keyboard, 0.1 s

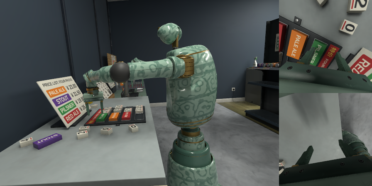R -31 189 1442, 0 100 0, 100 0 -1, 85. L -283 264 900, -1 100 1, -97 0 -23, 68. Base. Camera 1188, -1 18 98, 100 7 0

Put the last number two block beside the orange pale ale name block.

L> a5 f2 s29 q2
